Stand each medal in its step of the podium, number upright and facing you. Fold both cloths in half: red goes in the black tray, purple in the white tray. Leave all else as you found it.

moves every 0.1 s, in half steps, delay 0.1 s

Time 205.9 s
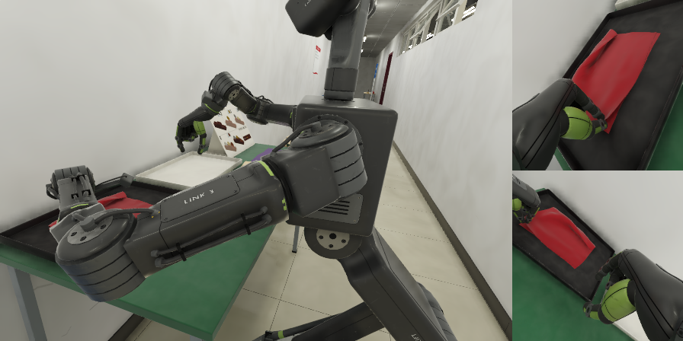C519 R453560457499600500402500521027t515518625i515575625m506544574r490540566l479539559e507535519 L398605408499600509559508419000t515461625i516448626m506455563r490457556l478458551e458558323

L507510498
hold
hold
hold
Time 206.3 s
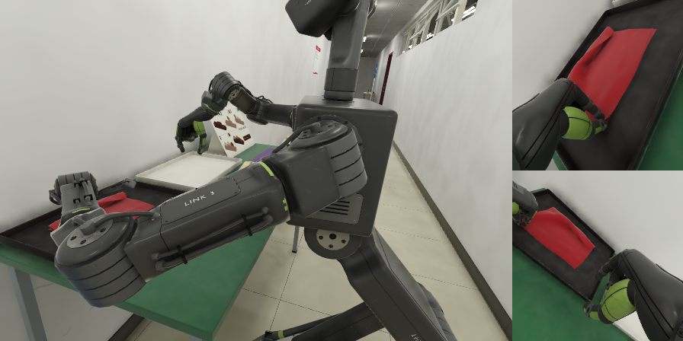C519 R453560457500600500402500521027t515518625i515575625m506544574r490540566l479539559e507535519 L399608407500600509559508419000t515461625i516448626m506455563r490457556l478458551e458558322

hold
hold
L500498500
hold
hold
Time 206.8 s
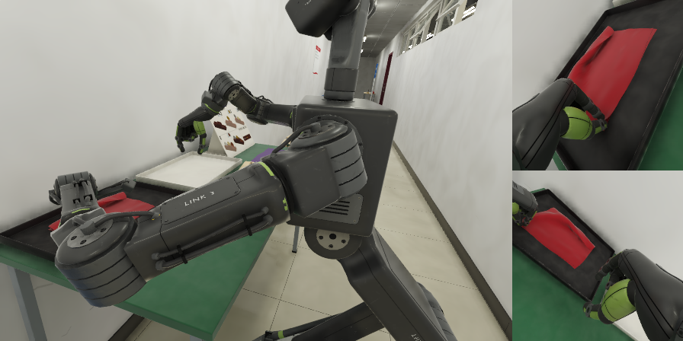C519 R453560457499600500402500521027t515518625i515575625m506544574r490540566l479539559e507535519 L399608407500600509559508420000t515461625i516448626m506455563r490457556l478458551e458558322

hold
L503496497t501488496i502510496m500500501r500500501
L504496496t500501499i500497500m500501505r500502503l500501501
L505494494t500516499i498481501m500501509r500501505l501502506
L507492493t500522499i498478500m500499507r500502505l500502505
L507486493i499481499m500500506l500501503
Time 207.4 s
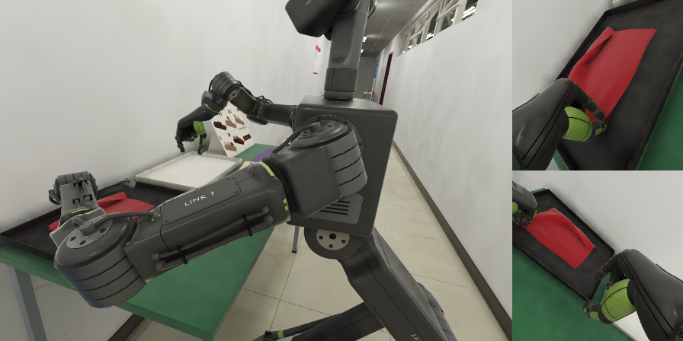C519 R453560457499600500402500521027t515518625i515575625m506544574r490540566l479539559e507535519 L400607407500600509559508419000t515464625i516442626m506456568r490458559l478460553e459558322

L505478494t500509500i500492499r500500502l500500502
L504466496r500500502
L503454497m500500501l501500502
L501444499r500500502
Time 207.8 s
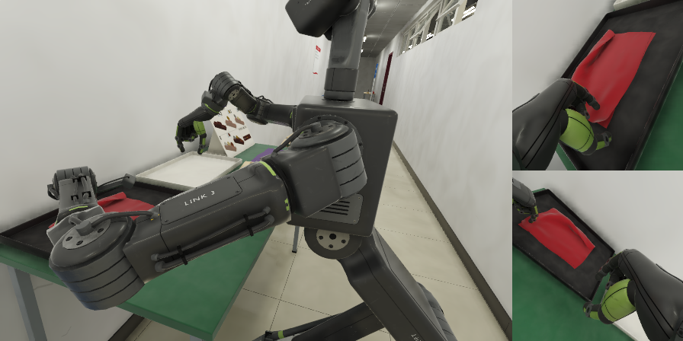C519 R453560457500600500402500521027t515518625i515575625m506544574r490540566l479539559e507535519 L400603406500600509559508420026t515482624i515424626m506456574r490459563l478461557e459556320

L501440499r500500502l500500502
L503460500
Lr500501501l500500501
hold
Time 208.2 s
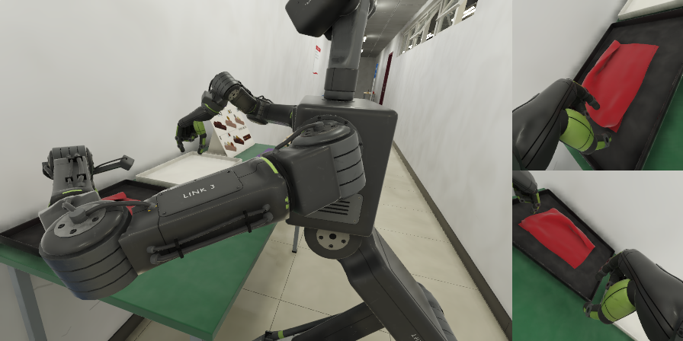C519 R453560457499600500402500521027t515518625i515575625m506544574r490540566l479539559e507535519 L401592406499600509559508420027t515482624i515424626m506456574r490459565l478461559e458552319

hold
L511490494500494500500
L523480486500488500500
L537466477497480500500
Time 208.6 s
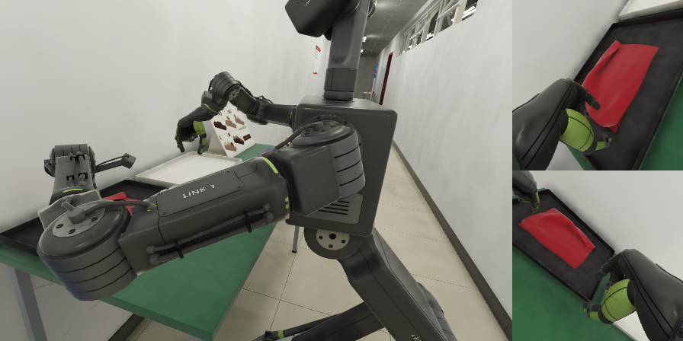C519 R453560457500600500402500521027t515518625i515575625m506544574r490540566l479539559e507535519 L402591405499600509561508421027t515482624i515424626m506456574r490460566l478461560e458552318

L549454469496472499500
L558446466496466499500e512466460
L562444464496464499500e512466463
L565444464496464499500
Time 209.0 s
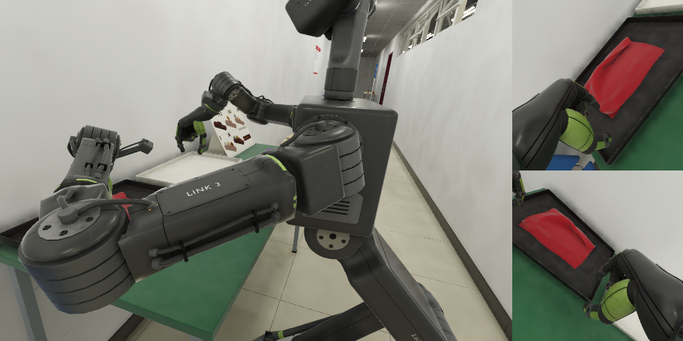C519 R453560457499600500402500521027t515518625i515575625m506544574r490540566l479539559e507535519 L412582398498600507576506436027t515482624i515424626m506456574r490460566l478461560e461547310

L565444464494464497500
L562442464496466496500
L562442464496466496500
L561448466494466497500
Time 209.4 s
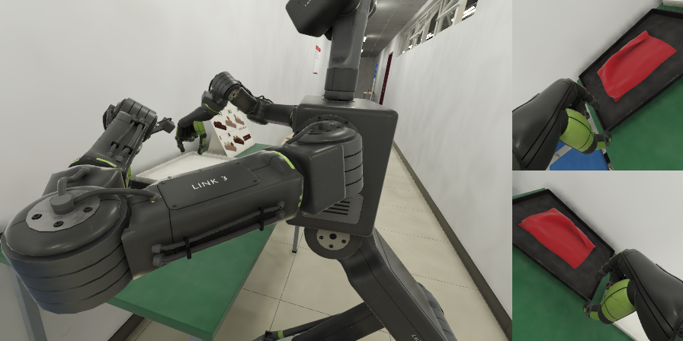C519 R453560457500600500402500521027t515518625i515575625m506544574r490540566l479539559e507535519 L426570390498600504591503458027t515482624i515424626m506456574r490460566l478461560e463541304

L555452469494468497500
L543462477496476496500
L529474486497486497500
L515486492499492499500
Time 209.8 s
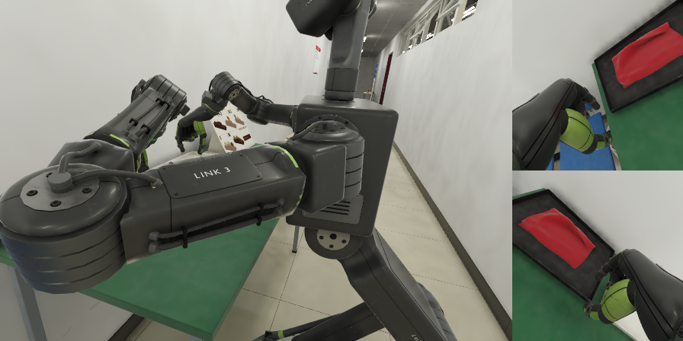C519 R453560457499600500402500521027t515518625i515575625m506544574r490540566l479539559e507535519 L436561384499600501597501477027t515482624i515424626m506456574r490460566l478461560e462535304

hold
hold
L501498501
hold
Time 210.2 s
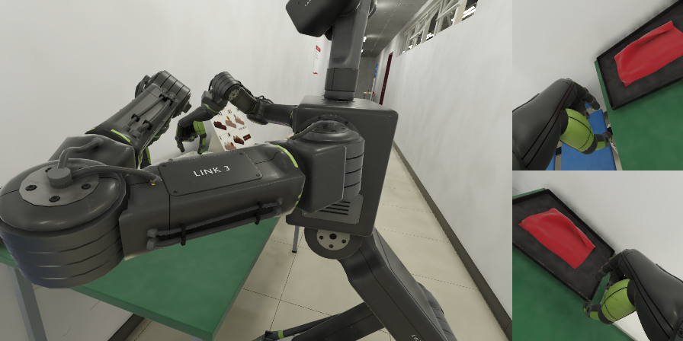C519 R453560457500600500402500521027t515518625i515575625m506544574r490540566l479539559e507535519 L437560384499600500598501480027t515482624i515424626m506456574r490460566l478461560e462534304

B500496493
B501488482
B501479468
B501470456
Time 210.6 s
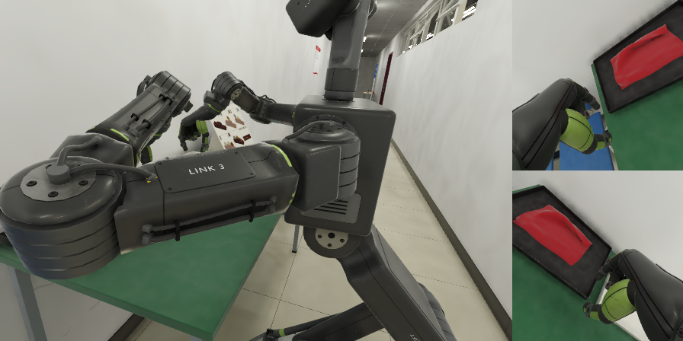C519 R455560462500600500403499524027t515518625i515575625m506544574r490540566l479539559e510535522 L437560390499600501597501476027t515482624i515424626m506456574r490460566l478461560e460534309

B501463445
B501458437
R503498500 B501454430
B501451425
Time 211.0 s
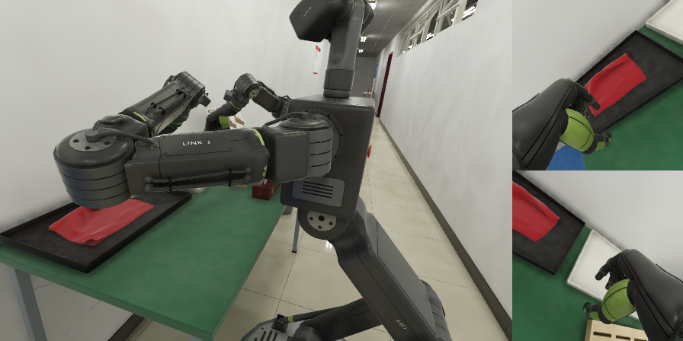C519 R472560495500600500409500541027t515518625i515575625m506544574r490540566l479539559e533535542 L441560427499600500592501460027t515482624i515424626m506456574r490460566l478461560e450534339

B501450424
B500450425
B500452428
B500456434
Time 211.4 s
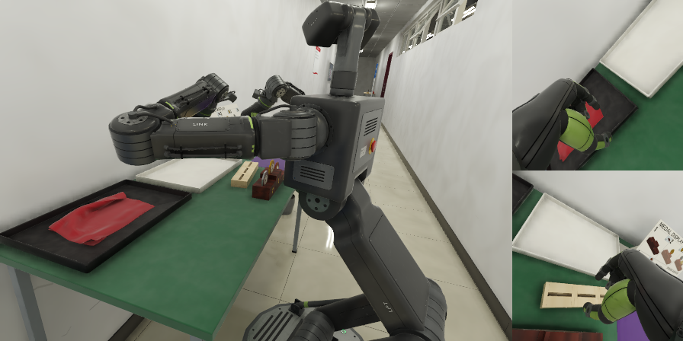C519 R500560532500600500420500560027t515518625i515575625m506544574r490540566l479539559e571535563 L455560472500600500580500440027t515482624i515424626m506456574r490460566l478461560e444534384

B501461440
B501468451
B501475462
B501483474
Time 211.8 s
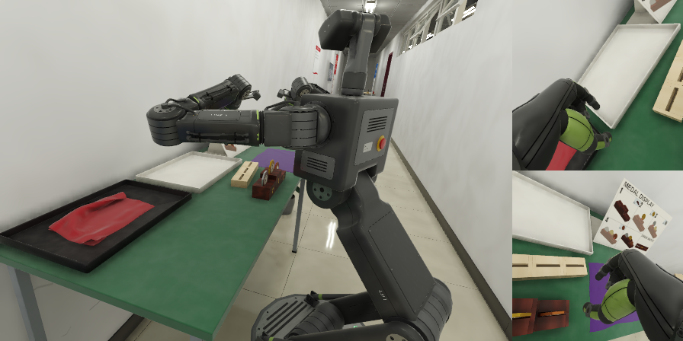C519 R528560554499600500431500573027t515518625i515575625m506544574r490540566l479539559e604535573 L473560502499600500569501428027t515482624i515424626m506456574r490460566l478461560e447534420

B501492487
B502496493
B506494487
B512487473
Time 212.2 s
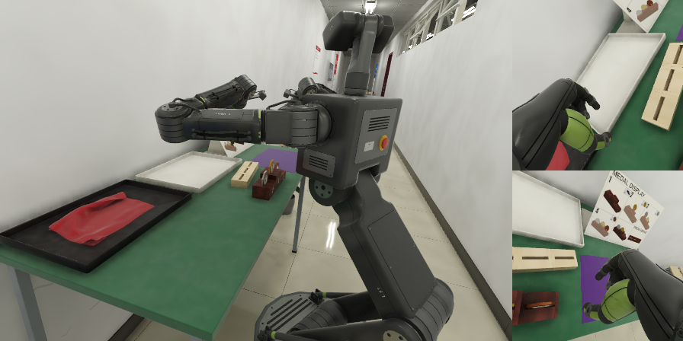C519 R534560558499600500434499576027t515518625i515575625m506544574r490540566l479539559e613535575 L477560509500600501566501425027t515482624i515424626m506456574r490460566l478461560e449534430

B517479459
B522472448
B526467439
B529464431
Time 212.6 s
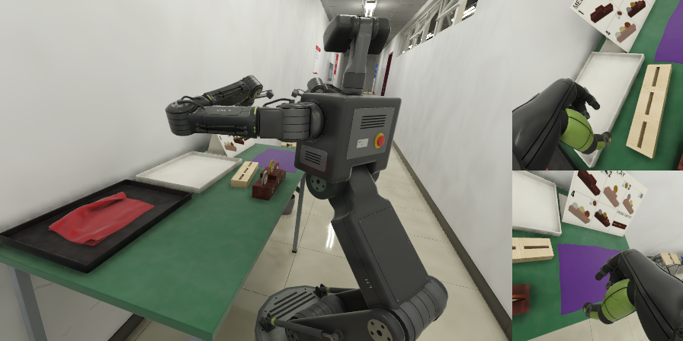C519 R550560575500600500445499584027t515518625i515575625m506544574r490540566l479539559e629535581 L488560534500600501556501417027t515482624i515424626m506456574r490460566l479461560e449534455

B529462427
B530460424
B530460425
B530461426
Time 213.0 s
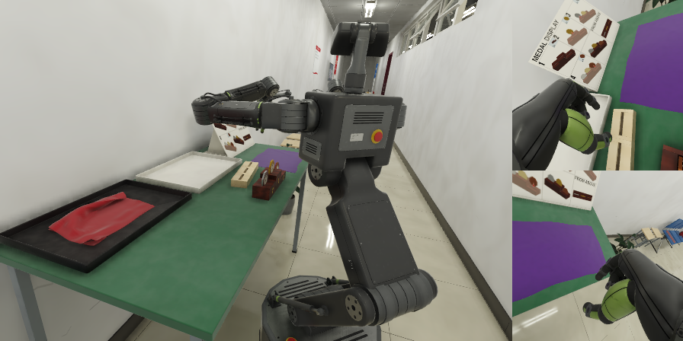C519 R582560598500600500465500594027t515518625i515575625m506544574r490540566l479539559e660535587 L512561572500600501536501407027t515482624i515424626m506456574r490460566l479461560e458534502

B528464431
B525468438
B522473447
B518479459
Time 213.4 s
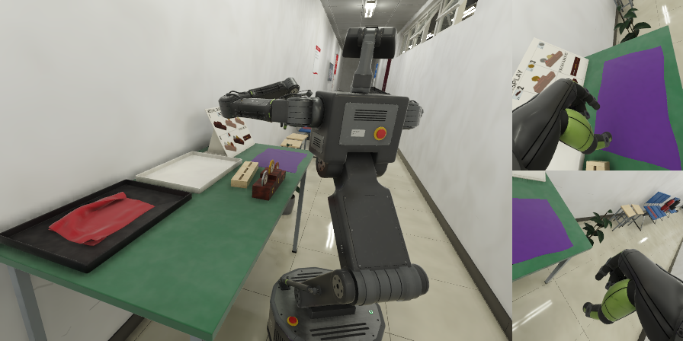C519 R616560613499600500484500599027t515518625i515575625m506544574r490540566l479539559e691535585 L542560601500600500517500401027t515482624i515424626m506456574r490460566l479461560e475534545

B512485471
B506492484
hold
hold
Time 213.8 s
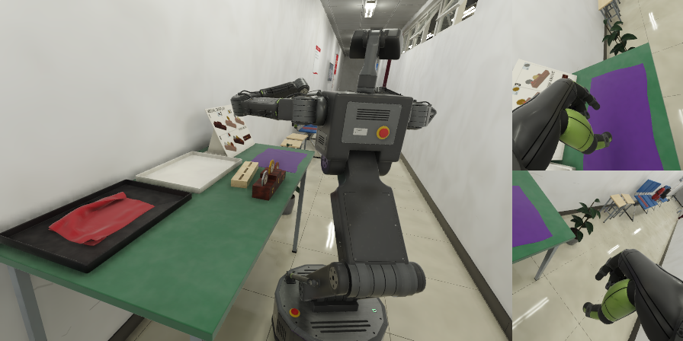C519 R630560616499600500492500600027t515518625i515575625m506544574r490540566l479539559e704535583 L555560610500600501509501400027t515482624i515424626m506456574r490460566l479461560e486534563

hold
hold
hold
hold
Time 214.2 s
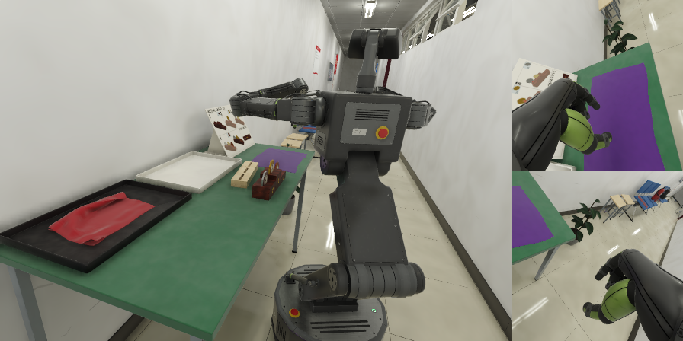C519 R629560616500600500491500600027t515518625i515575625m506544574r490540566l479539559e704535583 L554560609500600501509501400027t515482624i515424626m506456574r490460566l479461560e486534563

hold
hold
hold
hold
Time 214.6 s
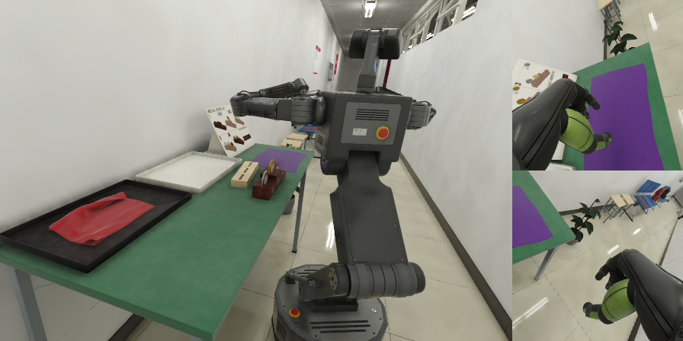C519 R629560616500600500491500600027t515518625i515575625m506544574r490540566l479539559e704535583 L554560610500600501509501400027t515482624i515424626m506456574r490460566l479461560e486534563

R486506501500502503500 L493506505500502500500
R469516501502506504500 L485514511500506500500
R446530503500510506500 L473526521500510500500
R428540505500514508500 L463536529501514501500
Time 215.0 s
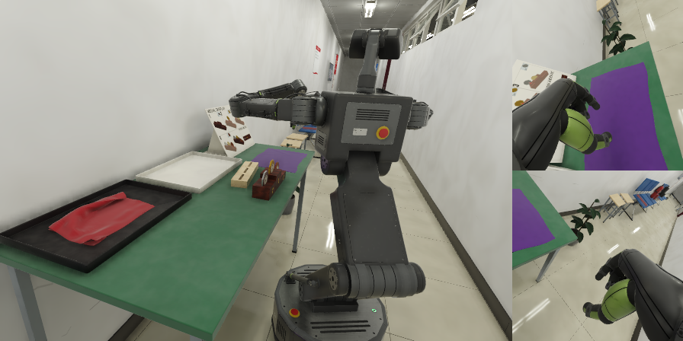C519 R625563617498600501494499600027t515518625i515575625m506544574r490540566l479539559e702536585 L552563611500600501506501400027t515482624i515424626m506456574r490460566l479461560e485535561

R415546507502518510500 L455546538500518503500
R411550506503518511500 L450550541500520503500
R411550506503518511500 L448552542501520501500
R413550507502518513500e418534522 L448552542501520501500
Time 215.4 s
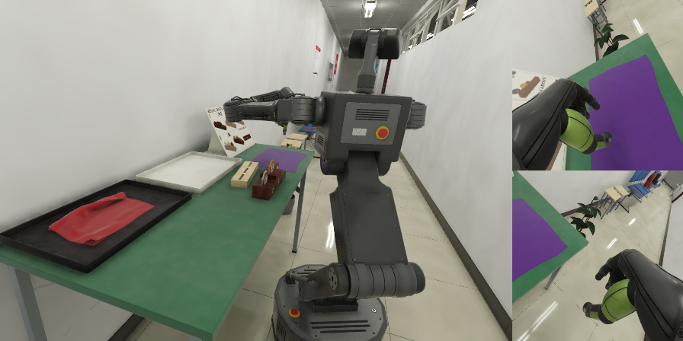C519 R606573618490599502507498600027t515518625i515576625m506544574r490540566l479539559e686543593 L542573620498600500493500400027t515482624i515424626m506456574r490460566l479461560e480540554

R413550507502518513500e417530517 L451552542501520501500
R413550507502518513500e413534510 L451552542501520501500
R413550507501518511500e412534504 L451552542500520503500
R414550506502518513500e415534498 L452552541502522504500
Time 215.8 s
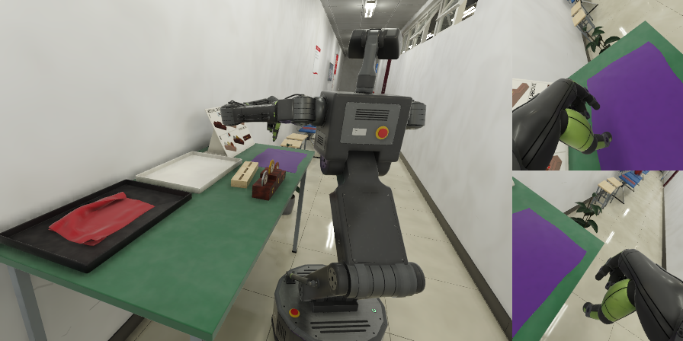C519 R586584620482598505521499598027t515518625i515576625m506544574r490540566l479539559e667550597 L531585630497600501478500402027t515482624i515424626m506456574r490460566l479461560e477544548

R422550505504520514500e423534492 L463548534503520503500
R432548503502520513500 L473546524501516501500
R448554504503512508500 L482548516
R463560502 L488552510
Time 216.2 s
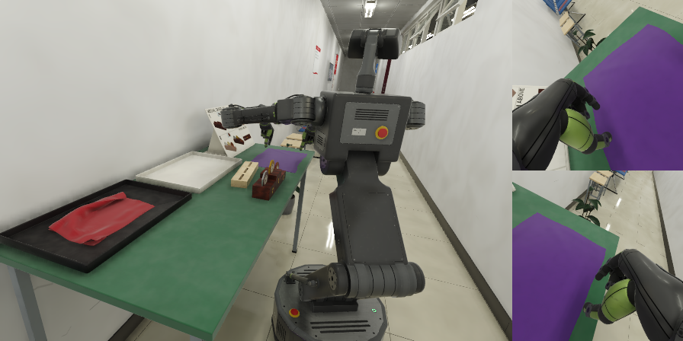C519 R569596622475596509535500594027t515518625i515575625m506544574r490540566l479539559e650558595 L523596637496600502465500406027t515482624i515424626m506456574r490460566l479461560e477547548

R480552501 L494542503
R494538500 L500528500
R501520499 L503514497
L503502497
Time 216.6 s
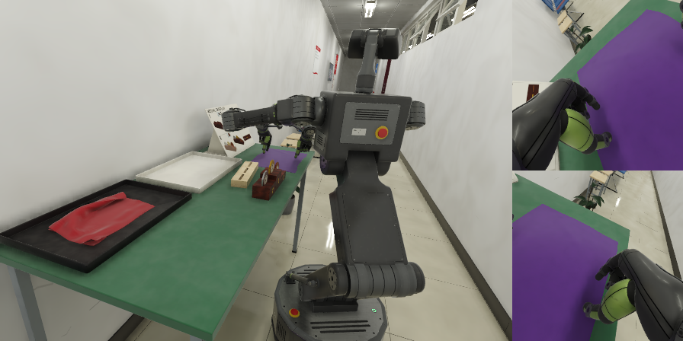C519 R565606622474596510535500594027t515518625i515575625m506544574r490540566l479539559e645564592 L521605638496600502465500406027t515482624i515424626m506456574r490460566l479461560e478550548

R501498499
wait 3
R504498498 L503496500
R506498500 L506496500
hold
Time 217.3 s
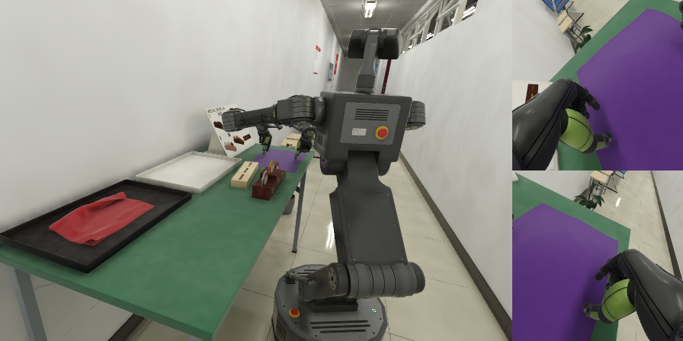C519 R565607622474596510535500594027t515518625i515575625m506544574r490540566l479539559e646564592 L521605638496600502465500406027t515482624i515424626m506456574r490460566l479461560e478550548

hold
hold
R494502497 L500500497
R483508498497500500500 L497508497
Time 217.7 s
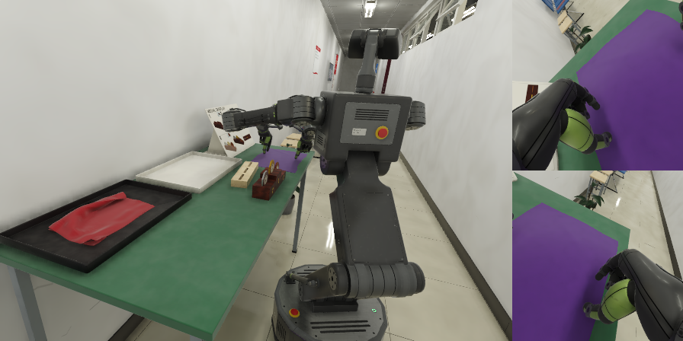C519 R565607622474596510535500594027t515518625i515576625m506544574r490540566l479539559e646564592 L522605638496600502465500406027t515482624i515424626m506456574r490460566l479461560e479551548

R481518497 L496520496
R490526499 L498530496
R500524500 L503530497
R503518500 L504524498
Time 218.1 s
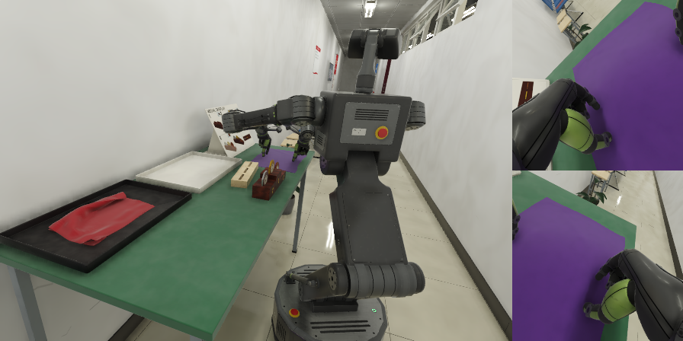C519 R562612622474596509535501594027t515518625i515575625m506544574r490540566l479539559e643566591 L521610638496600502465500406027t515482624i515424626m506456574r490460566l479461560e479552548

R504514498 L503516497
L501516496
Rt499500500 L500514497
R503510500 L500512497t501500500
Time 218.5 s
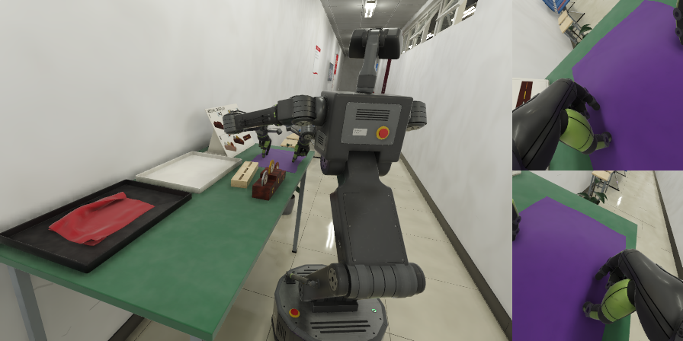C519 R562612622473596509535501594026t516518625i515576625m506544574r490540566l479539559e643567590 L521611638496600503465502406026t515482624i515425625m506456574r490460566l479461560e479553548

R503508500i499499500 L500510497
hold
L501508496i500498500
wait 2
Rt499501499
hold
Rt499502500 L501498499500500500500t501499501
L501496499499500501500i500498501
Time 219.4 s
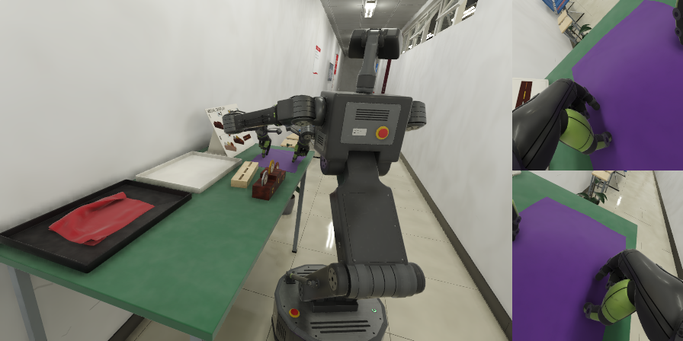C519 R562612622474596509535500594026t515518624i515575625m507544574r490540566l479539559e643567590 L521611638496600503465501406026t515482624i515425625m506456574r490460566l479461560e479553548

L504496501
L506496505
L505500507t500501500i500499500
L504504504i500500499
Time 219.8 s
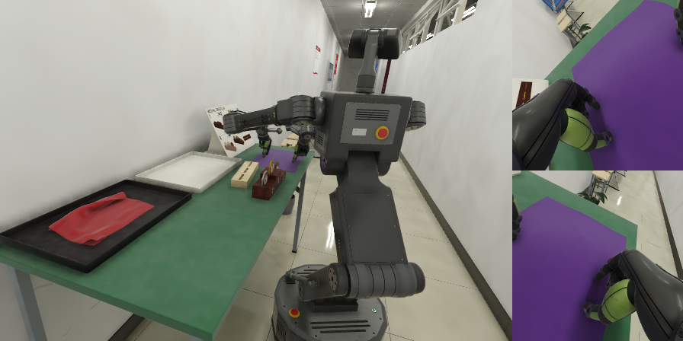C519 R562612622474596509535501594026t515518624i515575625m507544574r490540566l479539559e643567590 L521611639495600502465501406026t516481625i515424626m506456574r490460566l479461560e479553549

L503506500t499500499
Li500499500
hold
Li500500501
Ri501500500
Rt500501500 L500506497t501498500
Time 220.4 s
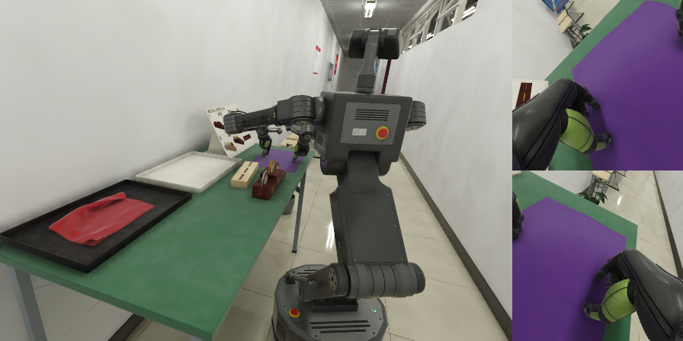C519 R562612622474596509535501594026t515518624i515575625m507544574r490540566l479539559e643567590 L522611640496600503465501406026t515482624i515425626m506456574r490460566l479461560e480553549

hold
L499506499499500499500i500499500
L499508499
Ri499500501
hold
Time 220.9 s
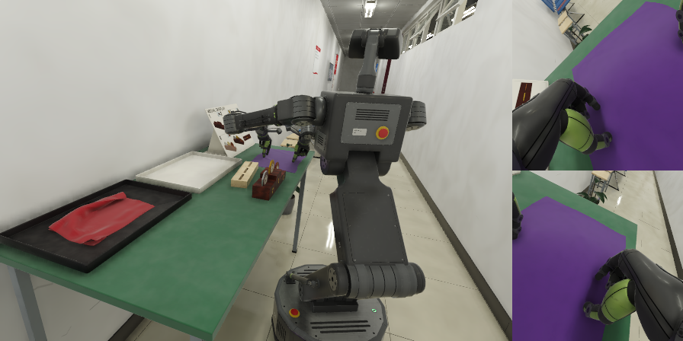C519 R562612622474596509535501594026t515518624i516575625m507544574r490540566l479539559e643567590 L522611640496600503465502406026t515482624i515425625m506456574r490460566l479461560e480553549

L500508497499500501500i500498500
R503508497t499501500
hold
hold
Rt500506500i500492499 Lt500494500i500505500
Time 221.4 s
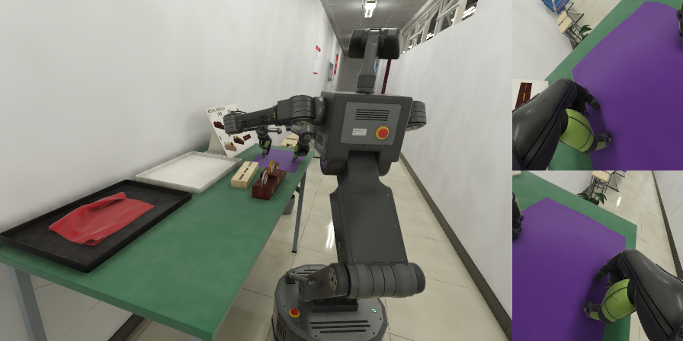C519 R562612622474596510535500594025t515519624i515575626m507544574r490540566l479539559e643567590 L522611640496600503465501406026t515482624i515425625m506456574r490460566l479461560e480553549

Rt500512500 L500506497t500488500i500511500
R503506497i500495499 Li500512500
Rt500510498i501489498m500500499r500500499 L498508496t500495499i500506499
Rt501519494i502481495m500500497r500500497l500500498 Lt501487497i502517496m500500498r500499498l500500498
Rt502525492i504476492m500500497l501500497 Lt502478493i504525492m500500497r500500497l501500497
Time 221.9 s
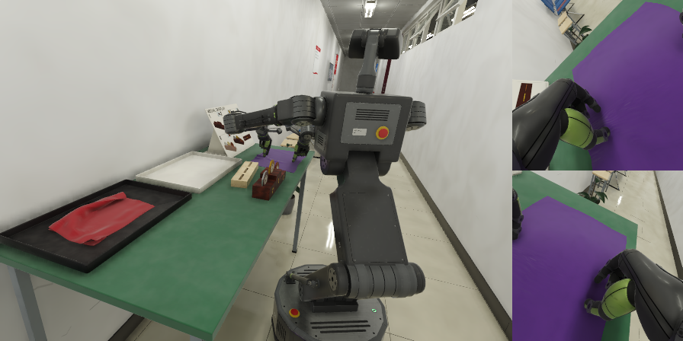C519 R562612622474596509535501594016t515524625i515568625m507544574r490540565l479539559e643567590 L522611640496600503465502406016t515474624i515429626m506456574r490460566l479461560e480553549

R501498499500500500500i503483494m500500497r500500497 L501498499500500500500t502476492i504526491m500500497r500500497
Ri501491497m500500497r500500497l501501497 Li502513495m500500497r500500497l501499497
Rt501510497i501491497m500500497r500500497 Lt501489496m500500497r500500497
Rt501511496i502490496m500500497r500500497l500500498 Lt502489496i502508497m500500497r500500497l500500498
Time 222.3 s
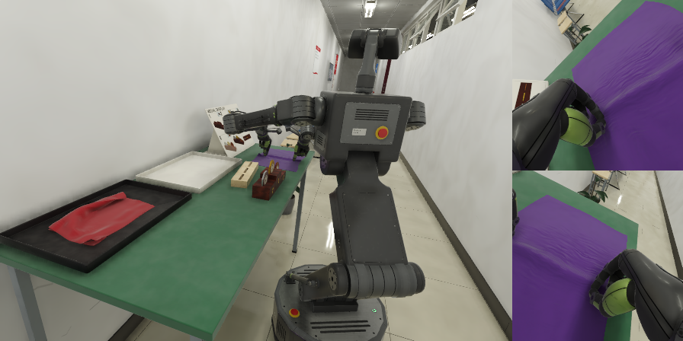C519 R561613622474596508535501594000t516541620i518551621m507544570r490540562l479539556e642567590 L521611640496600503465502406000t515459620i517449620m507456571r491460562l479461556e480553549

Rt501513495i502488495m500500497r500501497l500500498 Lt502488496i502509497m500500497r500500497l500500498
Rt499490503i498511504m499500500r500500499l500500499 Lt500510504i498489505m500501500r500500499l500500499
Rt499493504i498510504m500500507r500500507l500499505 Lt500508504i497489504m500500507r499500507l500501505
R503496500t499498503i499504503m500500508l500499506 L501494499t500501503i498496503l500501506
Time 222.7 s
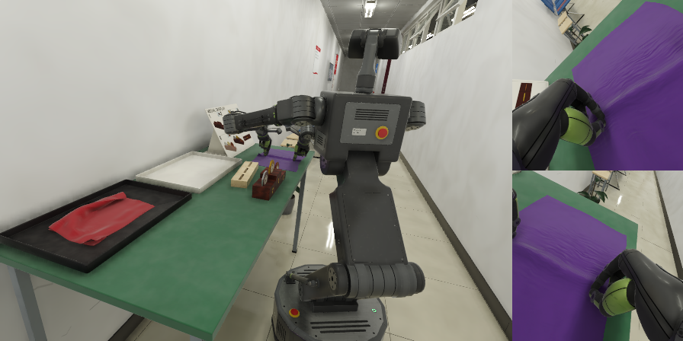C519 R561612622474596508535501594000t516540621i517552622m506544567r490541558l479540553e643567590 L522611640496600503465502406000t515460622i518447623m507456568r491460559l479460554e480553549

R503490500t500503501 L501490499t500496501i500502501
R501486499t500506500i500496500 L503484500t500494500i500505500
R501480499t500506500i501495500 L503480500t500494500i501506500
R501478499t500505500i501495500 L501478499t500494500i501506500
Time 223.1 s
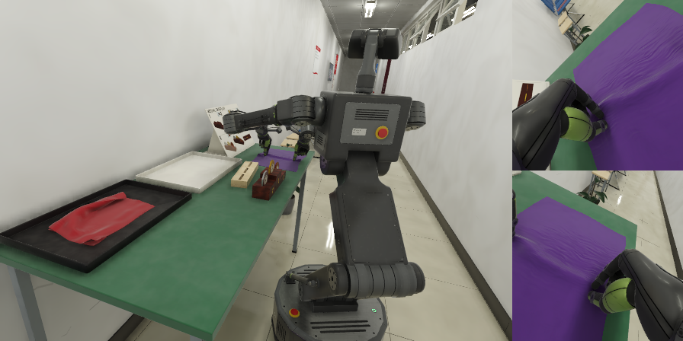C519 R562611622474596508535501594000t515538624i516556625m506544574r490541566l479539559e643566591 L522609640496600503465502406000t515461625i516444626m507456575r490460566l479461560e479553549

R503478497t500505500i501495500 L503478497t500494500i501506499
R503484497t500505500i501494499 L503482497t500496498m500500499
R501490499t500505499 L501490499t501494498i501507498r500500499l500500499
Rt500504498 Lt500499499i500503499
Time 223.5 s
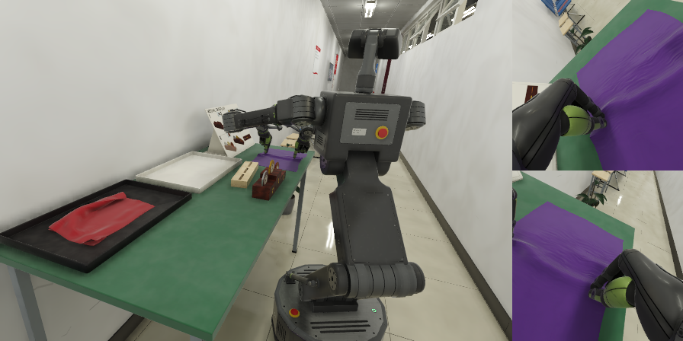C519 R562607622474596508535501594000t515541626i517553626m506544574r490541566l479539559e643565591 L522606640496600503465502406000t515458626i517446626m507456574r490460566l478461560e479552549

Rt500502498i500498499 Lt500495498i500506498m500500498r500500498l501500498
Rt500504498i500495498m500500499 Lt500495498i500505498
Rt501507498i501493498m500500498r500500498l500501499 Li501503499
Rm500500497r500500497l501501498 Lt500497499i500499500
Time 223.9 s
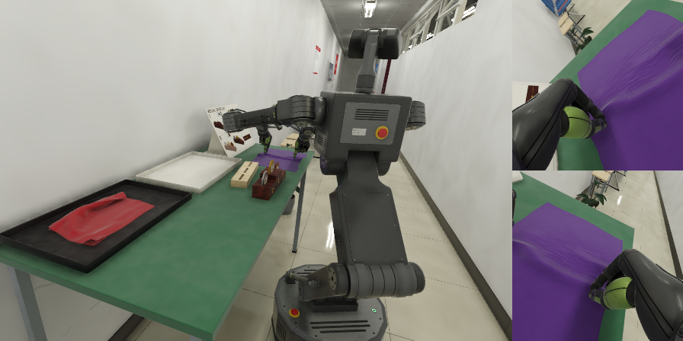C519 R562607622474596508535501594000t514541625i517553626m506544574r490541566l479539559e642565591 L522605640496600503465502406000t515460625i517449625m507456572r490460564l479461558e479551549

Rm500500497l501500497 Lt500497499m500501501r500500501l500500501
Rt501505498i501495498m500500497r500500498l500500498
Rt501505498i501496499 Lm500500502l500500501
Rt500504498i500498499m500499500 Lt500497499r500500501l500500501
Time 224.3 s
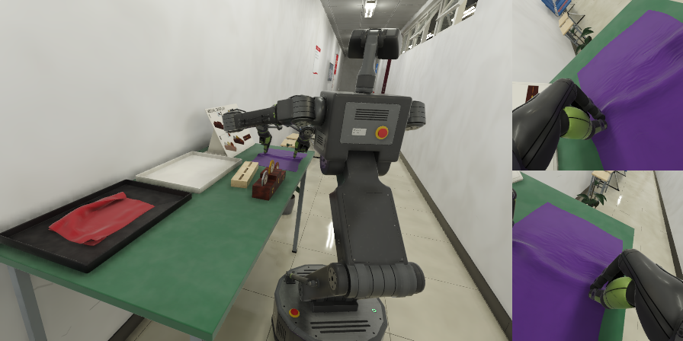C519 R562607622474596508535501594000t515541625i517551626m506544571r490541563l479539557e642565591 L522605640496600503465502406000t514461625i517450625m507457573r490460565l479461559e479551549

Rt500503499i499500500m500500502r500500502l500500501
Rt500505498i500498499
hold
Rt501506498i501496498m500500499r500500499
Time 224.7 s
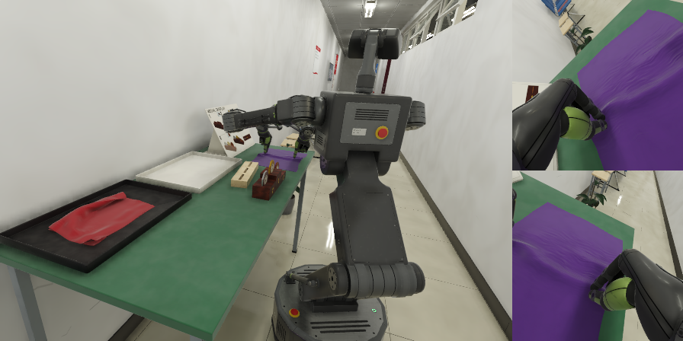C519 R562607622474596508535501594000t514541624i517552626m506544572r490540564l478540557e642565591 L522605640496600503465502406000t514461625i517450625m507456574r490460566l478461559e479551549

Rm500500498r500500498l501500499
Rm500500498r500501498l501500498
Rm500500498r500501498
Ri501496499
Rl500501499
hold
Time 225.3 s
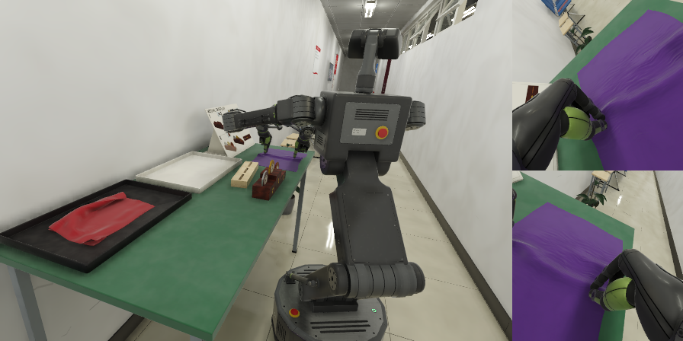C519 R562607622474596508535501594000t515541624i517553626m507544569r491541561l479540555e642565591 L522605640496600503465502406000t514461625i517450625m507456574r490460566l478461559e479552549

hold
hold
hold
hold
Rt500504499
hold
Rt500504498
hold
hold
hold
hold
Rt501504499
hold
Ri500497499
Lt500497499
hold
Ri501497499
hold
Rt500503499
hold
hold
hold
hold
hold
hold
hold
hold
hold
hold
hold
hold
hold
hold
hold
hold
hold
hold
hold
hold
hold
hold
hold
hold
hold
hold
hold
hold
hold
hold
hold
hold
Li500499500
hold
hold
Li500498500
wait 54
Li500499500
hold
hold
Li500498500
hold
hold
hold
hold
hold
hold
hold
hold
hold
hold
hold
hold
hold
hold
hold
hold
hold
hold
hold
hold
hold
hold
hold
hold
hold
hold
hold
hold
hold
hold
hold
R503498500t500500499i500499500l500500501 L507496498495500490500t500500499i499495501
Rt500489501i498511502m500500502r499500502l500500502 L514494496492500479500t500509500i498484503
R503496503t500478501i498525502m500500505 L525492493490500472500t500518499i498479501
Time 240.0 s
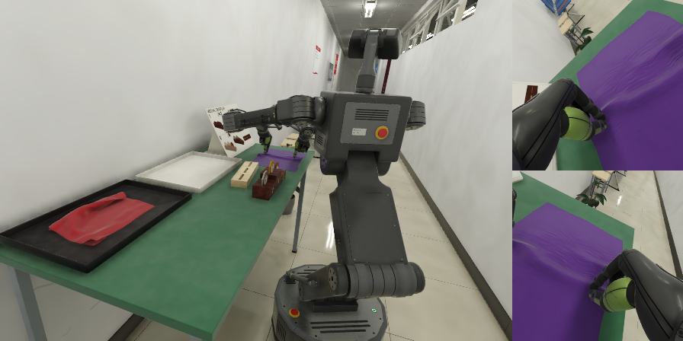C519 R562607622474596508535501594000t515541624i518553626m507544569r490541561l479540555e643565591 L522605640499600502465502406000t514462625i517449625m507456574r490460566l478461559e479552549

R503494503t500477500i498522500m500500505r500500502l500500502 L535490491489500468500t500518499i498479500
R503494503t500486499i499513498r500500502 L543492491489500468500i499485499
R506494503r500500502l500500502 L546496491489500468500t501504500i500494499
R506496505 L546500491489500471500i500499499
